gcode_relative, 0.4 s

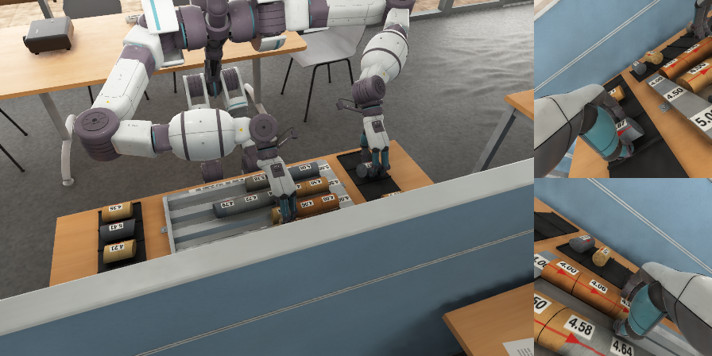R 755 25 36, 11 -1 -99, 99 -1 11, 44, tips 18 27 153, 29 91 155, 5 92 155. L 666 368 34, 11 -2 -99, -99 4 -11, 44, tips 21 -26 154, 29 -90 155, 6 -91 155. Base. Camera 1406 -232 873, -67 21 -71, 31 95 -1

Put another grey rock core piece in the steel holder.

T1 G91 G1 X0.4 Y-0.2 Z15.6 A0.0 B0.0 C0.0 S49.1
T1 M100 (thumb) 0.1 -3.1 0.1
T1 M100 (index) 0.0 2.4 0.2
T1 M100 (middle) -0.1 2.4 0.3
T2 G91 G1 X0.5 Y-0.3 Z2.7 A0.0 B0.0 C0.0 S26.3
T2 M100 (thumb) 3.2 -29.8 -8.9
T2 M100 (index) 0.0 16.2 -4.7
T2 M100 (middle) -0.5 8.4 -2.9
